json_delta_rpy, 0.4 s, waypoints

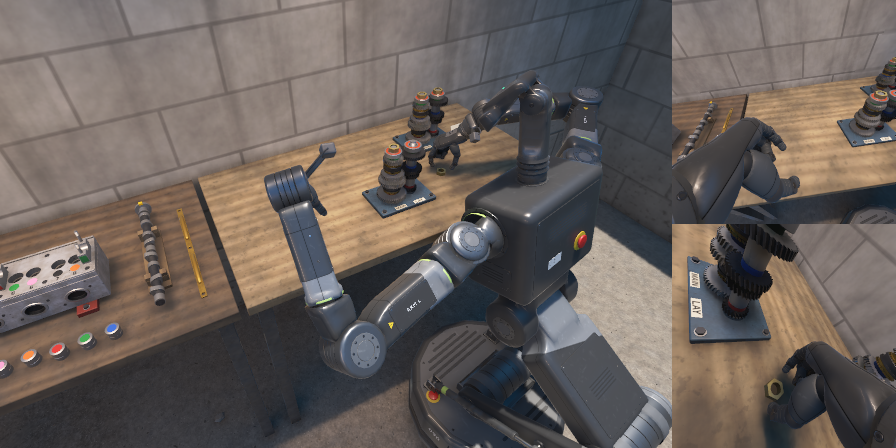R 470 -180 37, 0 0 -100, 83 56 0, 32, tips 15 14 124, 15 79 125, 6 44 74, -10 40 66, -21 39 60. L 347 415 256, 0 -50 -87, -100 0 0, 27, tips 15 -18 124, 15 -76 125, 7 -43 74, -10 -40 66, -21 -39 59. Base. Camera -270 781 842, 61 -42 -67, -60 -80 -5

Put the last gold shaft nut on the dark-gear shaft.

{"right": {"position": {"x": 0.8, "y": -0.8, "z": -8.7}, "rotation": {"roll": -0.2, "pitch": 0.5, "yaw": 3.0}, "grip": 0.26, "thumb": {"thumb_x": 0.0, "thumb_y": 5.0, "thumb_z": 0.0}, "index": {"index_x": 0.0, "index_y": -5.0, "index_z": 0.0}, "middle": {"middle_x": 0.0, "middle_y": 0.0, "middle_z": 0.1}, "ring": {"ring_x": 0.0, "ring_y": 0.0, "ring_z": 0.1}, "little": {"little_x": 0.2, "little_y": 0.0, "little_z": 0.1}}, "left": {"position": {"x": 0.1, "y": 0.0, "z": -0.1}, "thumb": {"thumb_x": 0.1, "thumb_y": 0.0, "thumb_z": 0.0}, "index": {"index_x": 0.0, "index_y": -0.2, "index_z": 0.0}, "middle": {"middle_x": 0.0, "middle_y": -0.4, "middle_z": -0.7}, "little": {"little_x": -0.6, "little_y": -0.1, "little_z": -0.4}}, "base": {"forward": -0.1, "left": 0.1, "turn_left": 0.0}}
